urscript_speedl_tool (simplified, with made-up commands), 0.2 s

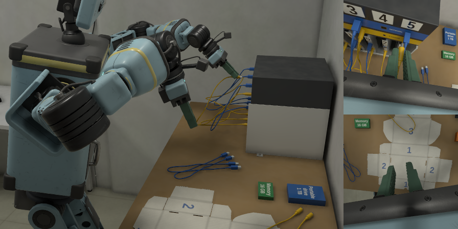R 45 415 944, 38 92 1, 5 -1 -100, 22. L 243 471 1520, 69 71 -17, -23 0 -97, 11. Base. Camera 1632, -1 39 92, 100 2 0

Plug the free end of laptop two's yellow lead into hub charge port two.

right: speedl(in_tool([0.000, 0.000, 0.000, 0.00, 0.00, 0.00]), a=5)
right: rq_move(204)
left: speedl(in_tool([0.005, -0.229, 0.011, -0.02, -0.01, 0.01]), a=5)
left: rq_move(254)
set_base([0.000, 0.000, 0.00])
